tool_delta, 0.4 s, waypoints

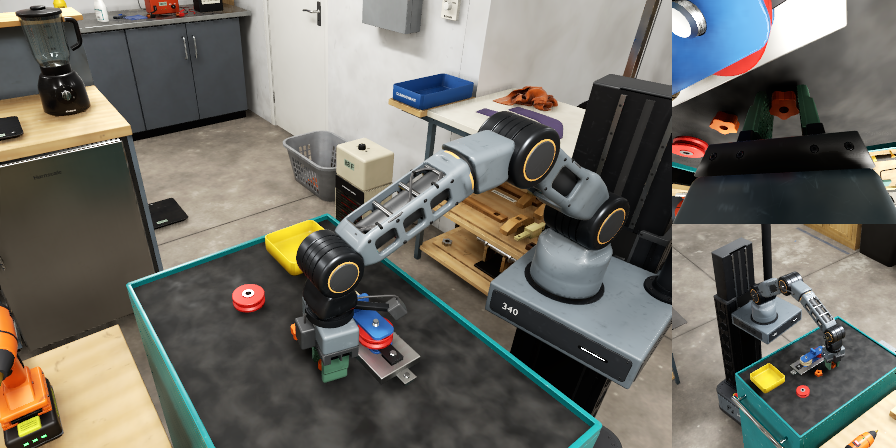R -8 578 517, -1 100 0, 36 0 -93, 32. Base. Camera 598, 0 54 84, 100 0 0

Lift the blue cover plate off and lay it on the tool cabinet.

R500500501500500500512 B500500500
